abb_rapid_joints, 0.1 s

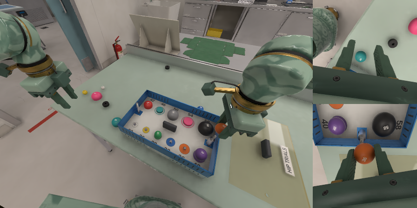R joints 122 46 -100 133 -109 102 -33, 382 -164 147, 0 -1 -100, 100 -7 0, 33. L joints 103 78 -76 124 142 -126 6, 411 353 162, 1 0 -100, 100 8 1, 36. Torso joints 226. Base. Camera 193 11 455, 64 9 -76, 14 -99 0
T_ROB_R: MoveAbsJ [122.5,45.8,-99.7,132.6,-109.3,102.4,-32.6], vmax, fine, tool0;
T_ROB_R: g_MoveTo 33.3;
T_ROB_L: MoveAbsJ [102.7,77.5,-75.8,124.1,141.9,-126.1,6.2], vmax, fine, tool0;
T_ROB_L: g_MoveTo 36.0;
Set_torso [226.1];
Set_base [0.0,0.0,0.0];

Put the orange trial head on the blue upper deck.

T_ROB_R: MoveAbsJ [118.4,34.2,-98.2,131.8,-110.2,98.7,-20.1], vmax, fine, tool0;
T_ROB_R: g_MoveTo 0.0;
T_ROB_L: MoveAbsJ [102.2,77.5,-75.9,124.0,141.3,-125.6,5.8], vmax, fine, tool0;
Set_torso [228.0];
Set_base [0.1,0.0,0.0];
